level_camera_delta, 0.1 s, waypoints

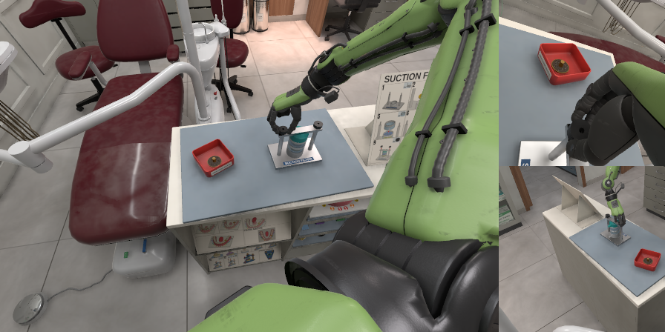R 104 480 488, 0 99 -12, -97 3 23, 20, tips 15 28 124, 24 63 124, 6 64 124, -10 43 56. Base. Camera 630, 0 81 59, 100 0 0

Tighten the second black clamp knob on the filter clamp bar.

R500498501503491500502t500498500i500502500m500502500r500499500 B500500500
